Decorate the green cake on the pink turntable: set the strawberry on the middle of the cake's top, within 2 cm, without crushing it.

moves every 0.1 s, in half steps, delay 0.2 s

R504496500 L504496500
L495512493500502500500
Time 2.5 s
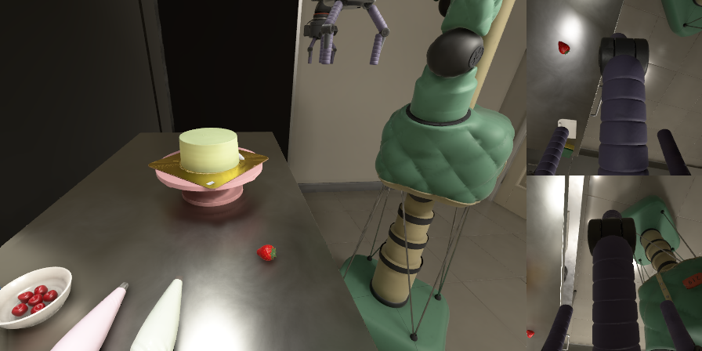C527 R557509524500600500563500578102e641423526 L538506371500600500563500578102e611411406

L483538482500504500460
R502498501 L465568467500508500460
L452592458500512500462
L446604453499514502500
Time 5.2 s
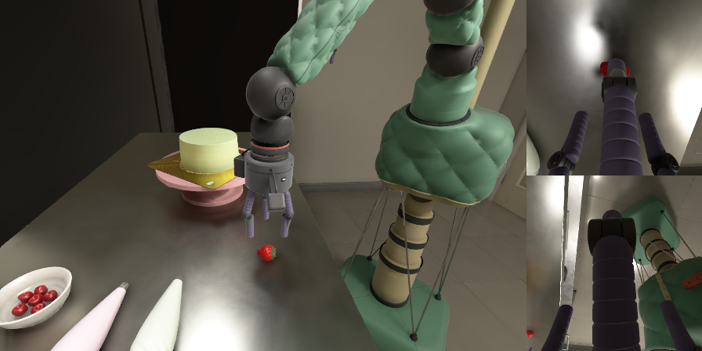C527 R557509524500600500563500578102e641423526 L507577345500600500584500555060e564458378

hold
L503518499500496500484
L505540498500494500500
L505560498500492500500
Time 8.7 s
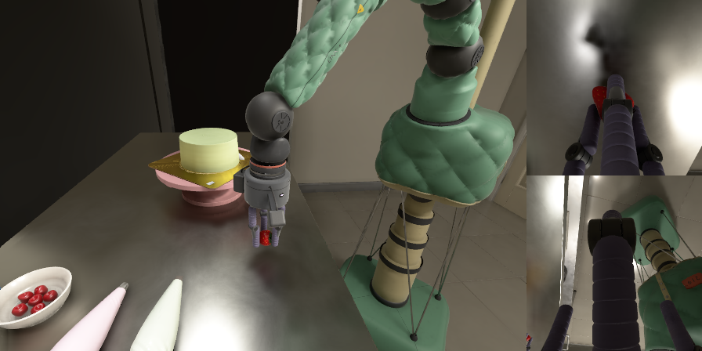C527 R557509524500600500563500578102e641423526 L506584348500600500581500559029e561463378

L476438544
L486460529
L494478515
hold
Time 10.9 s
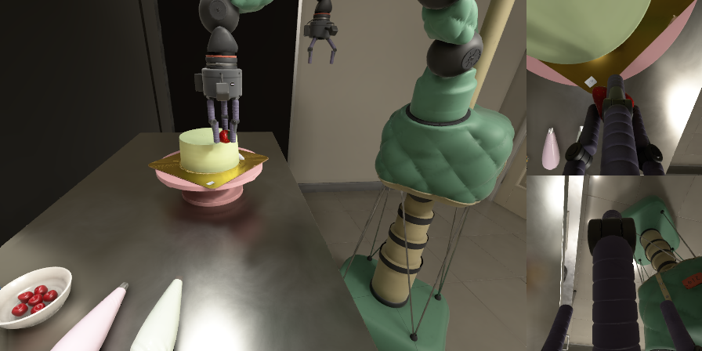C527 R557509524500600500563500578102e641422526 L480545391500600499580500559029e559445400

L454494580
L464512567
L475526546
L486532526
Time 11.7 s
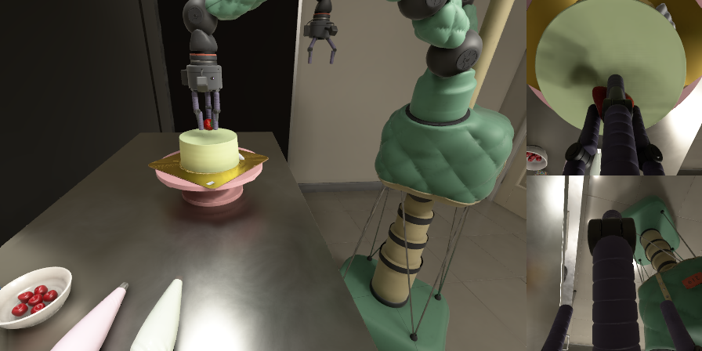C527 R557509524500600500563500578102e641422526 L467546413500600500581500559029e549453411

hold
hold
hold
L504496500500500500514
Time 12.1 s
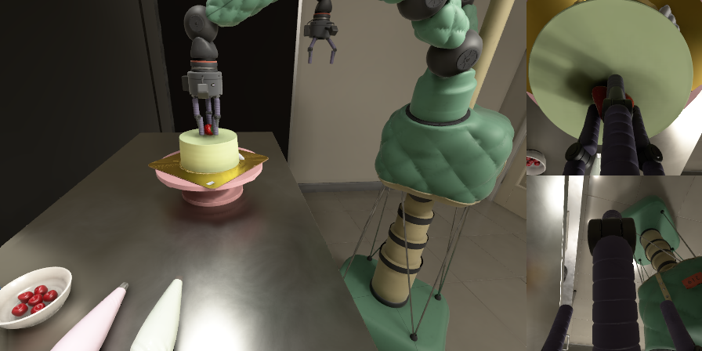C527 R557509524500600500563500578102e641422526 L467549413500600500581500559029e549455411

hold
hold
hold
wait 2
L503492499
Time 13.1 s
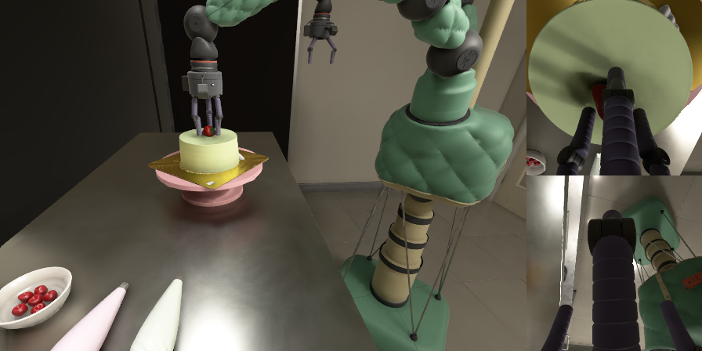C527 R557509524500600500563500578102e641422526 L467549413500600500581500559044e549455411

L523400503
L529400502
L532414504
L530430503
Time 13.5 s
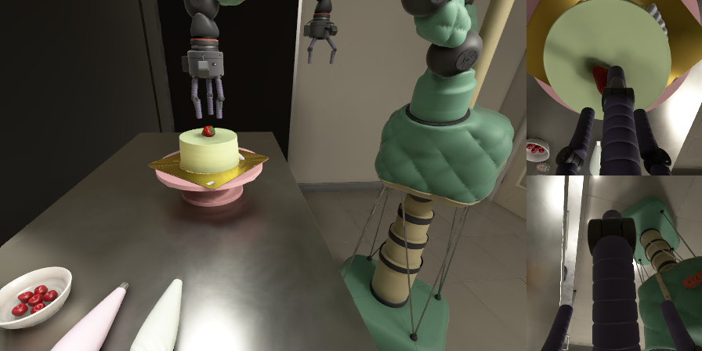C527 R557509524500600500563500578102e641422526 L469536413500600500580500559051e553447411

L521456503
hold
L506492501
hold
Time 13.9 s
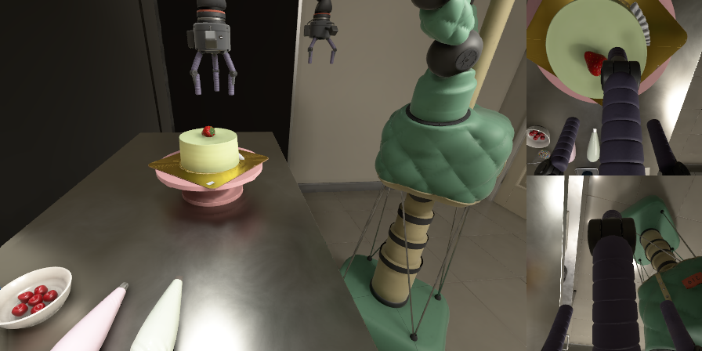C527 R557509524500600500563500578102e641422526 L473523414500600500580500559080e558440411

hold
hold
hold
hold
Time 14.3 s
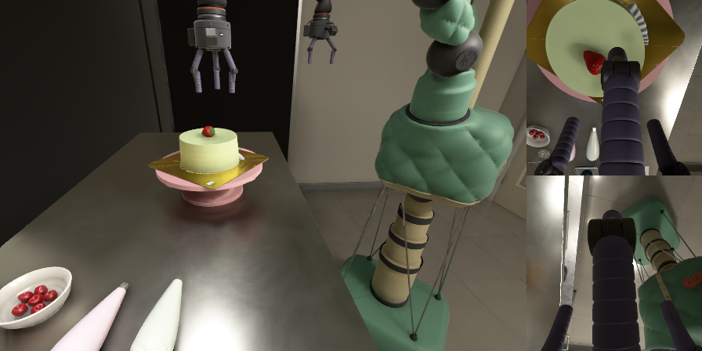C527 R557509524500600500563500578102e641422526 L473523414500600500580500559080e559440411

L504496500
hold
hold
hold
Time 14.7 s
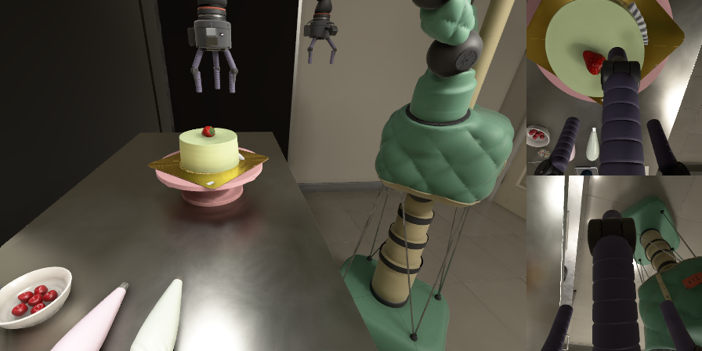C527 R557509524500600500563500578102e641422526 L473523414500600500580500559080e559440411

hold
hold
hold
hold
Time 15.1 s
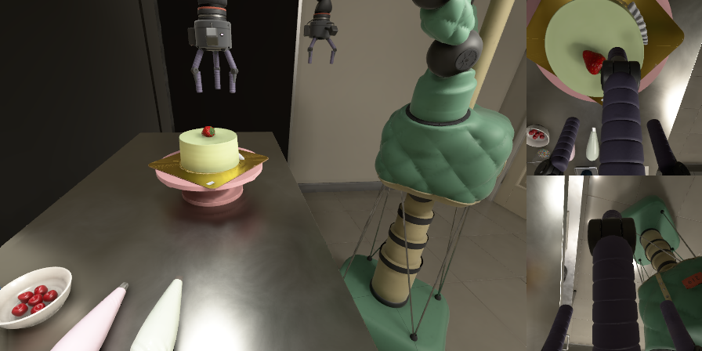C527 R557509524500600500563500578102e641422526 L474523414500600500580500559080e559439411

done
